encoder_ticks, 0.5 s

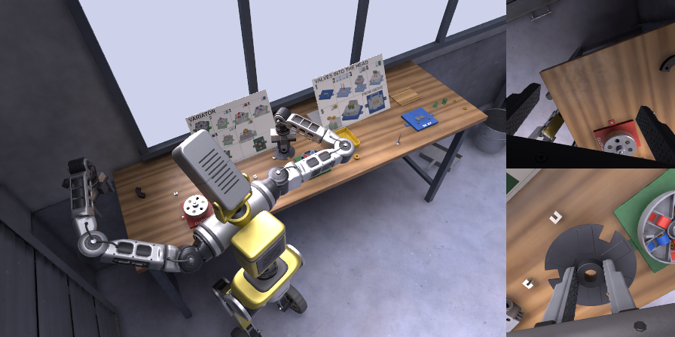R joints 93 110 -79 125 -83 102 59, 241 -453 130, 0 0 -100, -69 -73 0, 29. L joints 131 46 -113 77 -65 104 -114, 473 306 286, 0 0 -100, 61 -80 0, 110. Torso joints 344. Base. Camera -556 357 1371, 51 -39 -77, -69 -72 -9
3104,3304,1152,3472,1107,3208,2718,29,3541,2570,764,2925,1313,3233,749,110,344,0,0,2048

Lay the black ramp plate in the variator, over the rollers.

3103,3299,1154,3471,1107,3209,2722,19,3542,2575,764,2929,1311,3233,749,110,344,2,0,2013
